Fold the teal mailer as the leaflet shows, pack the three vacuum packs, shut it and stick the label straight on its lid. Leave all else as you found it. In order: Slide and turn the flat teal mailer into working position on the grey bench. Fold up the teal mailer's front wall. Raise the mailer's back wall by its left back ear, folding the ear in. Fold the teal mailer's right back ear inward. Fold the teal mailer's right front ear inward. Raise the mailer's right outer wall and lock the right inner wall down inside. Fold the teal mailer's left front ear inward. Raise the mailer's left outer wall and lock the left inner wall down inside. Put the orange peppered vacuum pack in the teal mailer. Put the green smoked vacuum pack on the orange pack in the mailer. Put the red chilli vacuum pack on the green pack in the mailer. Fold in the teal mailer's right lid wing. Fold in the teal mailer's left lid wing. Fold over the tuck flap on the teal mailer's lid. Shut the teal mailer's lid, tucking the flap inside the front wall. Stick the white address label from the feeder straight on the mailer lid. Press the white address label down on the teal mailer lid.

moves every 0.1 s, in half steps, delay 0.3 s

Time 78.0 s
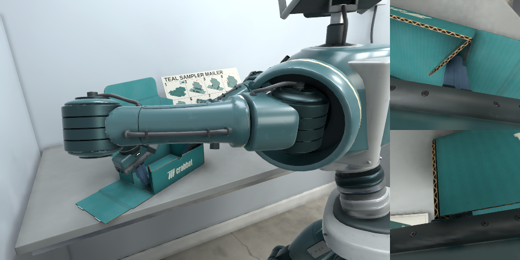C519 R483603471456583535437500422009e556549508 L457603426516597520437526426000e458531344

hold
hold
hold
L489460502496500501500
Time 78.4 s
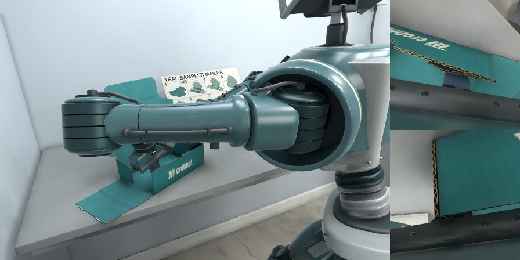C519 R483603471456583535437500422009e556549508 L464603426516597520437526427000e458530343

L481418502495500503500e504456499
L472402497495500505500
L462414487493500504500
L442442467493500504500
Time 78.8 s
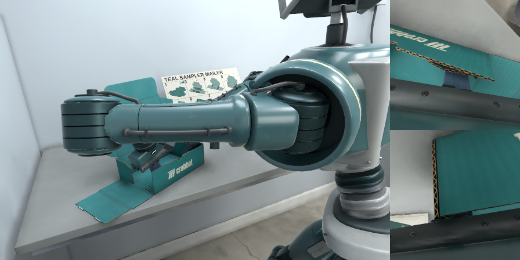C519 R483603471456583535438500422009e556549508 L463597426515597519437524426000e458526343

L423474451493500504500
L414500440493500502500e505502464
L412514438495500505500e506502466
L412518438495500505500
